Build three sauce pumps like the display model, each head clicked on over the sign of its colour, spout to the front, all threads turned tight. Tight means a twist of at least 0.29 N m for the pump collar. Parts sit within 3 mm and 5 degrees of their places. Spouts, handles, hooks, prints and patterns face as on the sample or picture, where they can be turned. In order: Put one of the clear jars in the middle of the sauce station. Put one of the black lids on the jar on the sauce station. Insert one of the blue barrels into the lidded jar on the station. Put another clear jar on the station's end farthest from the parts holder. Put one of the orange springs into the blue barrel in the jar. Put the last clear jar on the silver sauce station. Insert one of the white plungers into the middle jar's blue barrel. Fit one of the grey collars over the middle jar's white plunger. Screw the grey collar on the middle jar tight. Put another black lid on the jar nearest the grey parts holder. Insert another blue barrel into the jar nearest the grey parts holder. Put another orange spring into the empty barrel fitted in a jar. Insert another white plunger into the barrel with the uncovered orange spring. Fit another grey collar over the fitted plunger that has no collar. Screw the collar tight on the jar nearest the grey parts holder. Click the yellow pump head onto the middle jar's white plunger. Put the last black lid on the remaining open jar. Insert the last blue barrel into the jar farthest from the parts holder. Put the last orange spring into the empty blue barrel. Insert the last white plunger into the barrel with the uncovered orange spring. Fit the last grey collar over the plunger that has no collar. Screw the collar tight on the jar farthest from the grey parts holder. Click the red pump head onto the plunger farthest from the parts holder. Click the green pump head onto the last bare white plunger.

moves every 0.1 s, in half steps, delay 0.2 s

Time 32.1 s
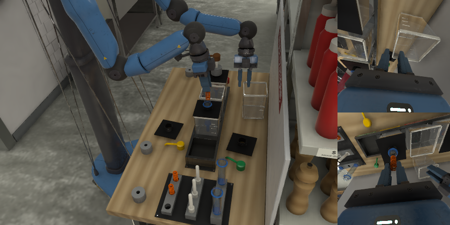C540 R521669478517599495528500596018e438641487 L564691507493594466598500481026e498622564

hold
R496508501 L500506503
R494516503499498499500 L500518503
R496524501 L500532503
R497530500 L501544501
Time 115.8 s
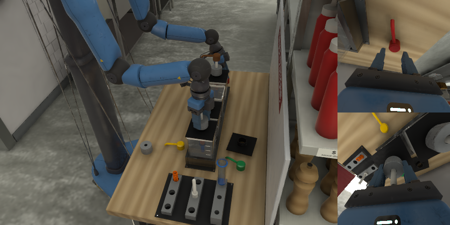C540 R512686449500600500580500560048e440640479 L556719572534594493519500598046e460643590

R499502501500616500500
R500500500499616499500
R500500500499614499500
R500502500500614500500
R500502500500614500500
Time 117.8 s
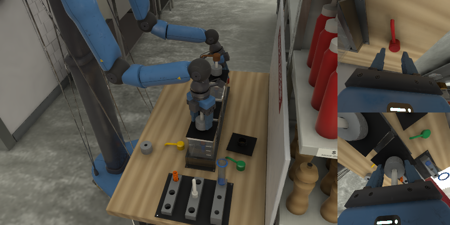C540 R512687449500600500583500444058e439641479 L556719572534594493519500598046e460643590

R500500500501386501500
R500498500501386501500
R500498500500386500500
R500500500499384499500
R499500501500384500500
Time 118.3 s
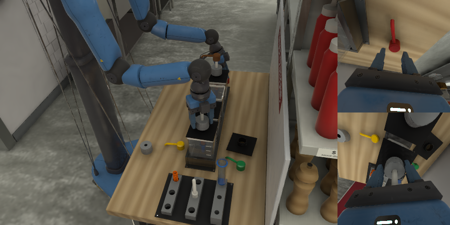C540 R512687449500600500588500547058e439640479 L556719572534594493519500598046e460643590

R499498501499386501500
R500500500500386500500
R500500500500386500500
R500500500500386500500
R500500500500386500500
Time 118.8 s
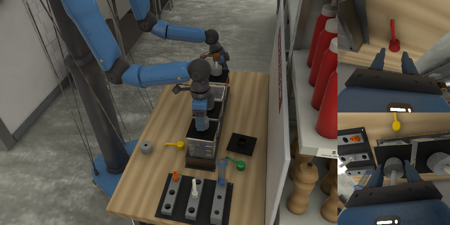C540 R512687449500600500498500600058e439641479 L556719572534594493519500598046e460643590

R500498500500386500500
R500498500500384500500
R500500500500384500500
R500500500500394500477
R500498500499436499500
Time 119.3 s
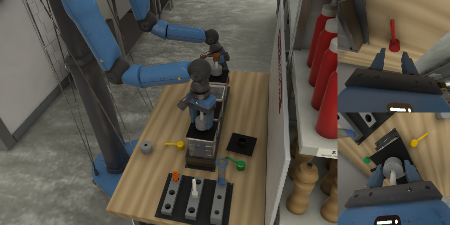C540 R512687449500600500410500543058e439640479 L556719572534594493519500598046e460643590

R500498500499478499500
hold
hold
hold
hold
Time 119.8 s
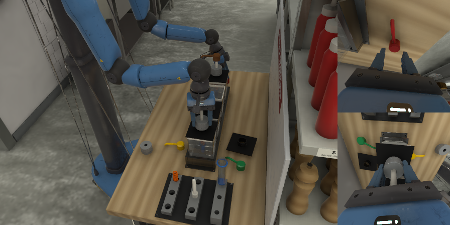C540 R512687449500600500400500505048e439641479 L556719572534594493519500598046e460643590

hold
R499500501500548500500
R499500501500598500500
R500500500500614500500
R500500500500614500500
R500500500500614500500
R499500501500614500500
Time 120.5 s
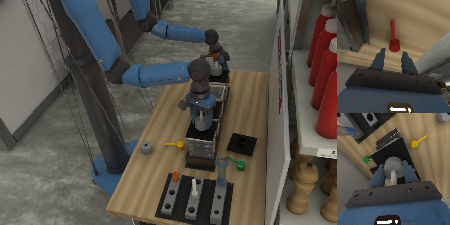C540 R512687449500600500426500568048e439641479 L556719572534594493519500598046e460643590

R499500501500614500500
R500500500500616500500
R500500500500616500500
R499500501500614500500
R499500501500614500500
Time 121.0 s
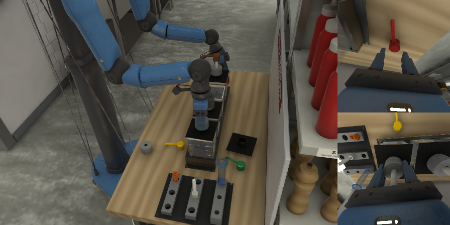C540 R512687449500600500537500593048e439640479 L556719572534594493519500598046e460643590

R500500500500614500500
R500500500500614500500
R499500501499614499500
R499500501499616499500
R500502500500616500500
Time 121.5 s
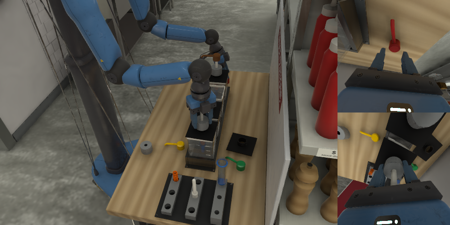C540 R512687449500600500598500521048e440640479 L556719572534594493519500598046e460643590

R500502500500614500500
R500500500500614500500
R500500500500614500500
R500500500499614499500
R499500501499614499500
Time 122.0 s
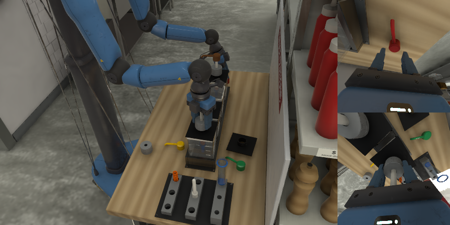C540 R512687449500600500554501416048e439640479 L556719572534594493519500598046e460643590

R500500500500606500510
R500500500500566500500
R500500500500524500500
hold
R500500500500492500500
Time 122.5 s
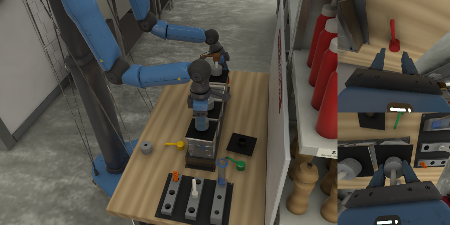C540 R512687449500600500484500401058e439641479 L556719572534594493519500598046e460643590

R500500500499450501500
R500500500500408500500
R500498500500390500500
R499498499500386500500
R499500501500384500500
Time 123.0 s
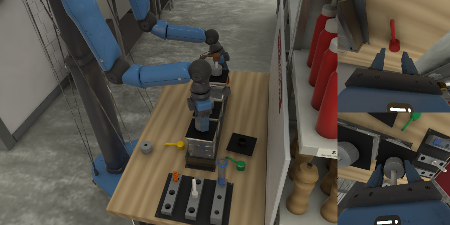C540 R512687449500600500541500409058e439640479 L556719572534594493519500598046e460643590

R499500501500386500500
R500500500500386500500
R500500500500386500500
R500498500500386500500
R500498500500384500500
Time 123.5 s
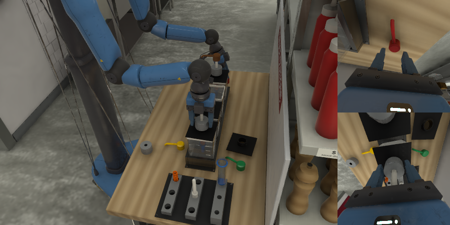C540 R512688449500600500600500494058e439641479 L556719572534594493519500598046e460643590

R500500500500384500500
R500500500500386500500
R500500500500386500500
R500500500500386500500
R500498500499386501500
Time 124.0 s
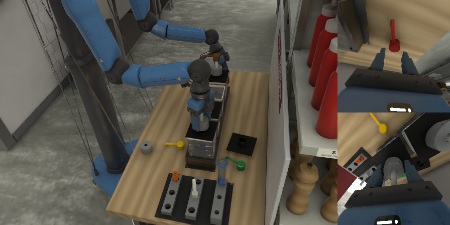C540 R512688449500600500559500580058e439641479 L556719572534594493519500598046e460643590

R500498500499386501500
R500500500500386500500
R499500499500386500500
R497500500500386500500
R499500501500386500500
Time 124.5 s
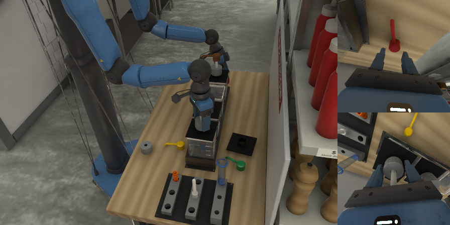C540 R512688449500600500446500584058e439641479 L556719572534594493519500598046e460643590

R500500500500384500500
R500498500500392500477
R500498500500434500500
hold
hold
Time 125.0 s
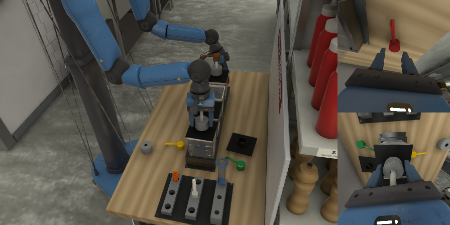C540 R512687449500600500400500506058e439641479 L556719572534594493519500598046e460643590

hold
hold
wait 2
R500500500500548500500
R500500500500596500500
R500500500500610500500
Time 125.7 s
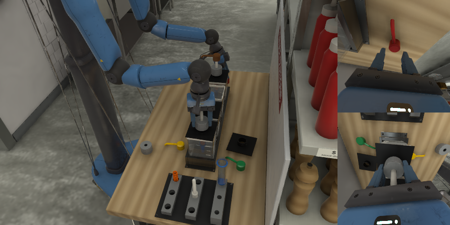C540 R512687449500600500401500510049e439641479 L556719572534594493519500598046e460643590

R500500500500612500500
R499500501500614500500
R499500501500614500500
R500500500500612500500
R500500500500612500500
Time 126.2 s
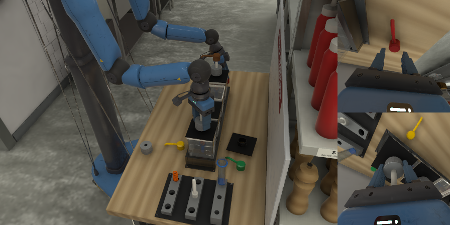C540 R512688449500600500471500596049e439641479 L556719572534594493519500598046e460643590

R499500501500614500500
R499500501500614500500
R500500500500612500500
R500500500500612500500
R499500501500614500500
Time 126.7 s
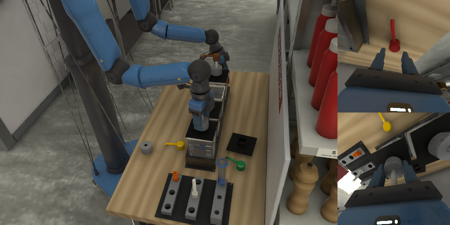C540 R512688449500600500570500571049e439641479 L556719572534594493519500598046e460643590

R499500501500610500500
R500500500500588500500
R500500500500564500500
R500500500500554500500
R500500500500552500500
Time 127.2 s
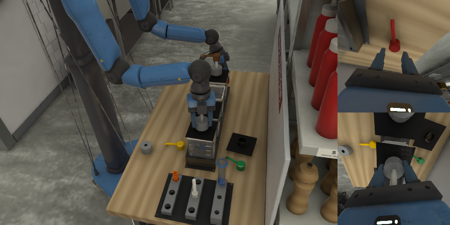C540 R512688449500600500599500490049e439641479 L556719572534594493519500598046e460643590

R500500500500552500500
R500500500500550500500
R500500500500550500500
R500500500500552500500
R499500501500554500500
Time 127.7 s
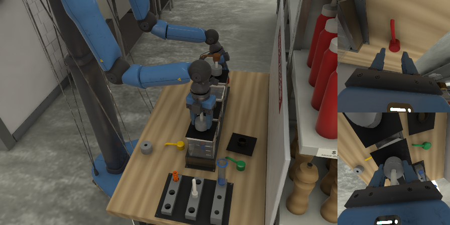C540 R512688448500600500583500444049e439640479 L556719572534594493519500598046e460643590

R497500503500552500500
R497500503500540500500
R500498500500500500500
hold
R500498500
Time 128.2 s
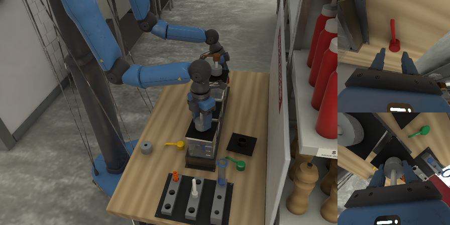C540 R512688449500600500561500421048e439641479 L556719572534594493519500598046e460643590

hold
hold
R500500500500502500500
R500502500500510500500
R500504500500518500500
hold
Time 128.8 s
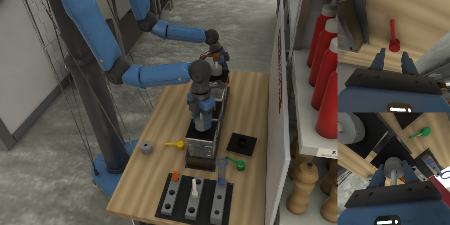C540 R512688449500600500563500422048e439640479 L556719572534594493519500598046e460643590

R500504500500508500500
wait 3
R500502500500496500500
R499500499500488500513
R499500499500488500500
R499502501
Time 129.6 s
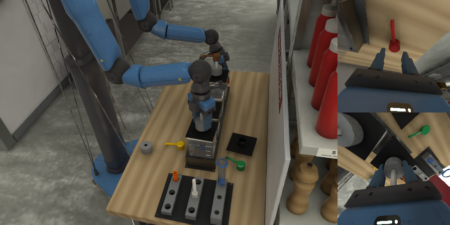C540 R513688448500600500561500420048e440640479 L556719572534594493519500598046e460643590

hold
R500500500
hold
hold
hold
R500486500
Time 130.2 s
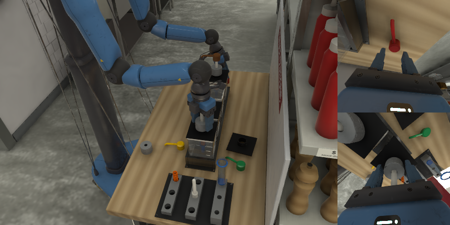C540 R512688448500600500565500424061e439640479 L556719572534594493519500598046e460643590

R499474501
R499462501
R501454501500498500500
R505458506499488501500
R508470512496474504485
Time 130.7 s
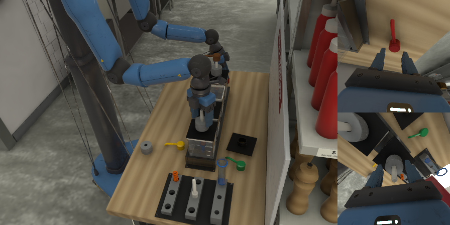C540 R513680449500600500565500424061e441640478 L556719572534594493519500598046e460643590

R513482521494452505500
R514488528491434505500
R502496533490422506500
R485500535488418505500
R461504532489420502500
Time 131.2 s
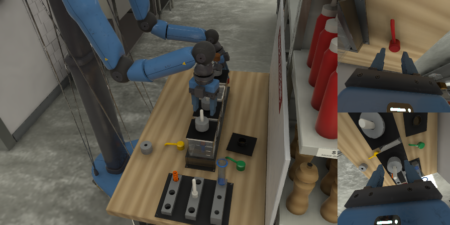C540 R515675454498600493591499458049e443639480 L556719572534594493519500598046e460643590

R442510525492426500500
R429520520494430500500
R428530516494432500500
R434544510494434500500
R443558505496434498500
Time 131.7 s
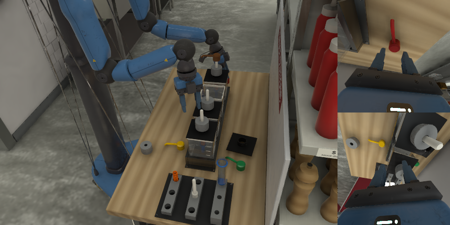C540 R500680461506599485594500535046e421644487 L556719572534594493519500598046e460643590

R459570502495434497500
R475576499496436496500
R486582496496438496500
R493584495495440494500
R499578496497448494500
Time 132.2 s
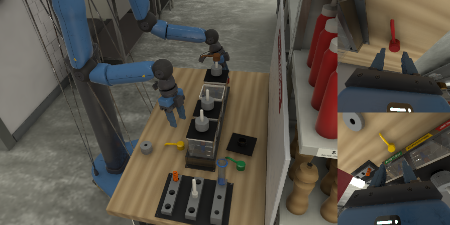C540 R490699462518598488556500583046e403643493 L556719572534594493519500598046e460643590

R503568495499456496500
R506552495497468497500
R506538497497480497500
R503526500500490497500
R499518499500496500500
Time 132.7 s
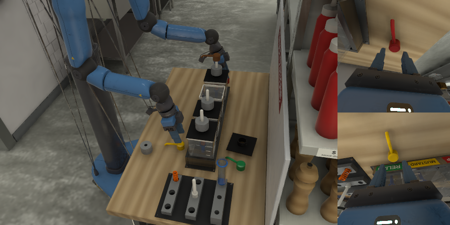C540 R490717461525597494522500598046e403643494 L556719572534594493519500598046e460643590

R499510499
hold
hold
hold
R496508504
R493518504500502500500
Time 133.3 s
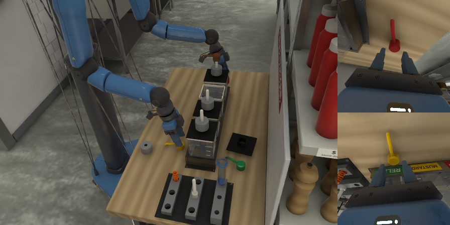C540 R490719460525597495520500598046e404643494 L556719572534594493519500598046e460643590

R494530503
R497536500
R500530500
R501520499
hold
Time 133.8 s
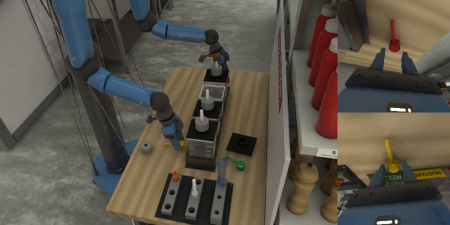C540 R489727461525597494521500598046e405643493 L556719572534594493519500598046e460643590

hold
R499500501500500500473
hold
hold
hold
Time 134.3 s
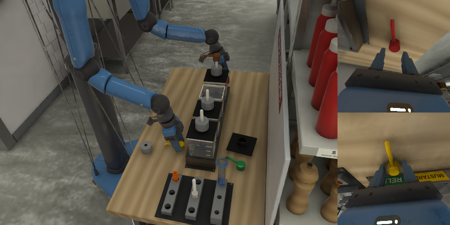C540 R489728461525597494521500598039e405643493 L556719572534594493519500598046e460643590

hold
hold
R500500500
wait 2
R500488500
R500474500
R503458506
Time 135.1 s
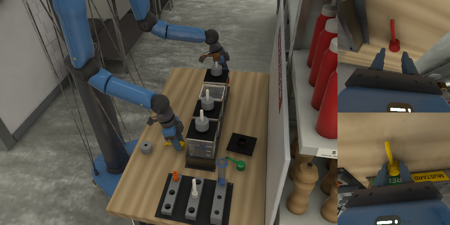C540 R489727461525597494521500598033e405643493 L556719572534594493519500598046e460643590

R505442512
R507418520500498500500
R513394526
R520382528
R525380528
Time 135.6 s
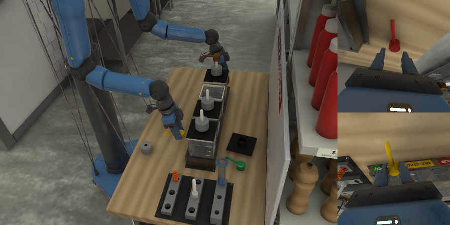C540 R491711464525597494520500598033e402643494 L556719572534594493519500598046e460643590

R535382527
R544384528500502500500
R555388526500506500500
R565396525503508500500
R574414523503508500500
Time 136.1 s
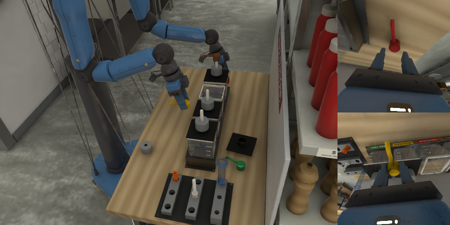C540 R501675472526596493522501597033e412644489 L556719572534594493519500598046e460643590

R577436520500506500500
R567472515500504500500
R550502511
R527516506
R507518502
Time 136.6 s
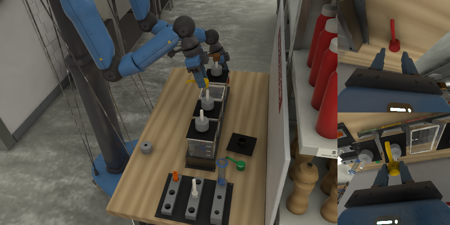C540 R520663477525597493527500596033e434642487 L556719572534594493519500598046e460643590

R499512499
hold
hold
hold
hold
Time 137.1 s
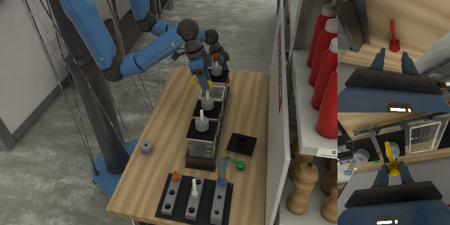C540 R521665477525597493527500596033e434642487 L556719572534594493519500598046e460643590

hold
hold
R496506501500502500500
R494514503500504500500
R497522503
R499528501
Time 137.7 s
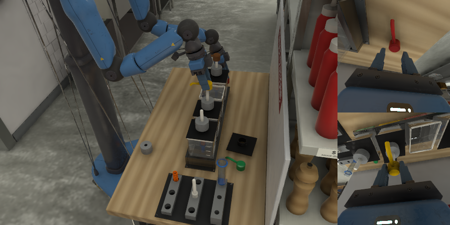C540 R520666478525597493528500596033e433642487 L556719572534594493519500598046e460643590

R500528500
R497534500
R497542500
R499544499
R499538499
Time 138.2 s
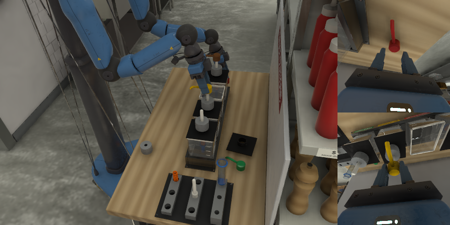C540 R520670478527596492529500596033e431643487 L556719572534594493519500598046e460643589

R497534500501500507500
R497532500
hold
hold
R497524500
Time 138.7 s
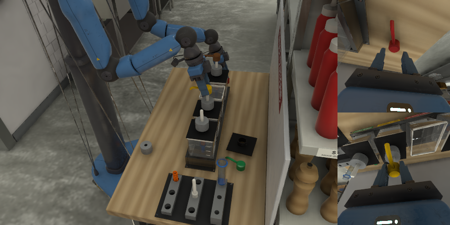C540 R520672478528596491529500596033e430643487 L556719572534594493519500598046e460643589

R497518500
R499512499
R499506499
hold
hold
hold
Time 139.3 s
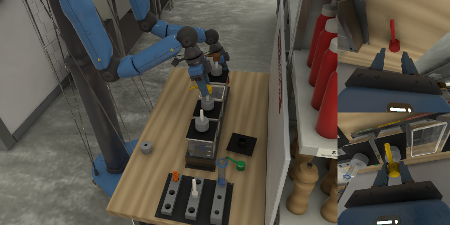C540 R520672478526596492529500596033e430643487 L556719572534594493519500598046e460643590

R500504500
R503504500
hold
R503504500
hold
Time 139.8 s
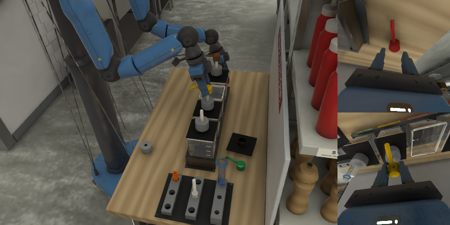C540 R520672478525596492529500596033e431643487 L556719572534594493519500598046e460643590

hold
hold
R503504500
hold
R503504500
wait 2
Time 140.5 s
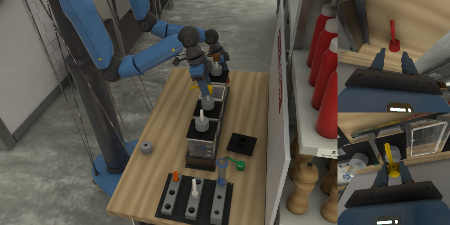C540 R521672478525597492529500596033e432643487 L556719572534594493519500598046e460643590

R500500500
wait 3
R500500500500500500512
R503502500
hold
hold
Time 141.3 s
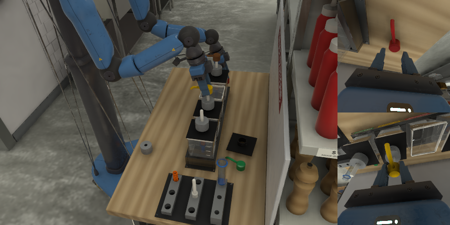C540 R521672478525597492529500596033e432643487 L556719572534594493519500598046e460643590

hold
hold
hold
hold
hold
hold
